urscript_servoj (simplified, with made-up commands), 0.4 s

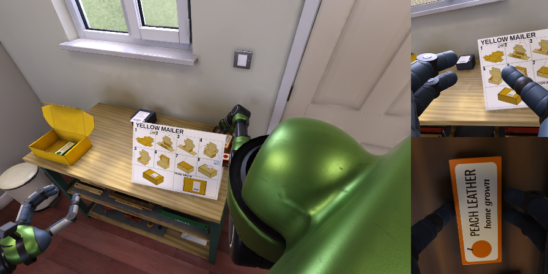R joints 59 46 46 35 -75 97, 484 -787 25, 0 -18 -98, -96 -29 5, 49, tips 0 -33 146, 12 33 147, -12 33 147. L joints -5 15 116 87 -100 27, 542 -47 336, 47 -88 2, -85 -46 -26, 45, tips 0 32 146, 12 -30 147, -12 -30 147. Torso joints 529. Base. Head -52 42. Camera 85 -69 782, 46 -58 -67, -79 -62 0
right: servoj([1.0215, 0.8011, 0.8012, 0.6058, -1.3094, 1.6846])
right: rq_move(156)
right: set_thumb([0.000, -0.033, 0.146])
right: set_index([0.012, 0.033, 0.147])
right: set_middle([-0.012, 0.033, 0.147])
left: servoj([-0.0865, 0.2555, 2.0211, 1.5214, -1.7479, 0.4785])
left: rq_move(164)
left: set_thumb([0.000, 0.032, 0.146])
left: set_index([0.012, -0.030, 0.147])
left: set_middle([-0.012, -0.030, 0.147])
set_torso([0.529])
set_base([0.000, 0.000, 0.0000])
set_head([-0.9073, 0.7328])

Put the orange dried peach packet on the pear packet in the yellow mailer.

right: rq_move(197)
right: set_thumb([0.000, -0.025, 0.144])
right: set_index([0.012, 0.026, 0.146])
right: set_middle([-0.012, 0.027, 0.146])
left: rq_move(163)
left: set_thumb([0.000, 0.032, 0.145])
left: set_index([0.012, -0.031, 0.147])
left: set_middle([-0.012, -0.031, 0.147])
set_base([0.000, 0.000, -0.0001])
